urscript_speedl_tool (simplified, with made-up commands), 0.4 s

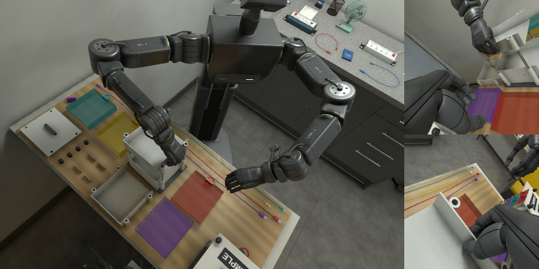R 1 790 369, -20 98 7, 86 21 -46, 0, tips 13 34 104, 17 45 105, 3 43 105, -10 40 102, -23 42 92. L 210 749 272, -23 97 -2, 96 23 13, 26, tips 13 -20 104, 17 -59 105, 3 -58 105, -10 -59 102, -23 -60 92. Base. Camera 1010, 12 85 51, 99 -14 0

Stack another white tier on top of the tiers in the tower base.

right: speedl(in_tool([0.005, 0.013, 0.062, 0.00, 0.00, 0.00]), a=5)
right: rq_move(255)
right: set_thumb([0.000, 0.000, 0.000])
right: set_index([0.000, 0.000, 0.000])
right: set_middle([0.000, 0.000, 0.000])
right: set_ring([0.000, 0.000, 0.000])
right: set_little([0.000, 0.000, 0.000])
left: speedl(in_tool([0.000, 0.000, 0.000, 0.00, 0.00, 0.00]), a=5)
left: rq_move(173)
left: set_thumb([0.000, 0.000, 0.000])
left: set_index([0.000, 0.000, 0.000])
left: set_middle([0.000, 0.000, 0.000])
left: set_ring([0.000, 0.000, 0.000])
left: set_little([0.000, 0.000, 0.000])
set_base([0.000, 0.000, 0.000])
